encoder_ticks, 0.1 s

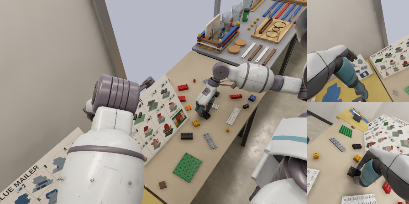R joints 18 39 -15 111 69 -77 -51, 509 -220 28, 0 2 -100, 26 97 2, 14, tips 21 35 154, 23 84 155, 8 54 93. L joints 105 80 -66 134 78 -86 53, 520 328 506, 0 0 -100, -100 0 0, 119, tips 22 14 152, 30 -130 154, 6 -130 154. Torso joints 534. Base. Camera 110 517 1052, 50 -46 -74, -76 -64 -12
2256,2489,1880,3310,2831,1178,1469,14,21,35,154,23,84,155,8,54,93,3247,2963,1298,3571,2931,1075,2646,119,22,14,152,30,-130,154,6,-130,154,534,0,0,2048

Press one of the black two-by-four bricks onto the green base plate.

2256,2489,1880,3310,2831,1178,1469,0,22,42,152,24,78,154,8,54,91,3247,2963,1298,3571,2931,1075,2646,119,22,14,152,30,-130,154,6,-130,154,534,0,0,2048
